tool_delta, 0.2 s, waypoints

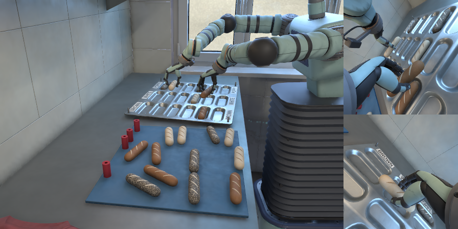R 1 414 1358, 0 100 1, -98 0 19, 25, tips 13 20 105, 18 58 105, 3 58 105. L 156 413 1256, 0 100 1, 88 0 -47, 26, tips 12 -20 104, 17 -58 106, 3 -59 105. Base. Camera 1270, 0 39 92, 100 1 0

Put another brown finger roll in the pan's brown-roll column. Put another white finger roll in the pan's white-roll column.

R497498498500500500485t500503499i500498500m500499499 L504501498500500500485t501497500i500502499m500501500
